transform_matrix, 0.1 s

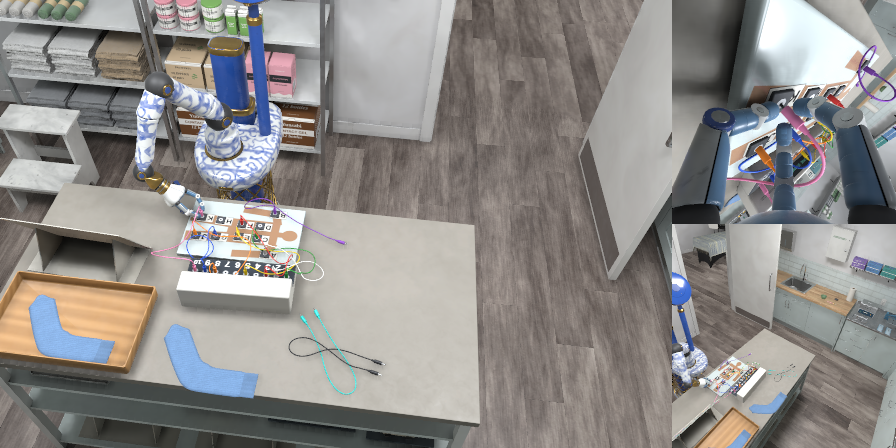R 404 -24 46, 9 72 -68, 12 67 73, 19, tips 0 -14 144, 17 9 147, -16 9 147. Base. Camera 1869 645 1796, -64 -6 -76, -11 99 1
matrix: -0.988 0.125 0.095 0.404 0.155 0.674 0.723 -0.024 0.026 0.729 -0.685 0.046; gripper: 0.019; thumb: 0.000 -0.014 0.144; index: 0.017 0.009 0.147; middle: -0.016 0.009 0.147
base: 0.000 0.000 0.000

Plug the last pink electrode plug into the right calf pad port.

matrix: -0.989 0.116 0.092 0.404 0.146 0.681 0.718 -0.022 0.021 0.723 -0.690 0.051; gripper: 0.026; thumb: 0.000 -0.025 0.148; index: 0.017 0.010 0.147; middle: -0.017 0.010 0.147
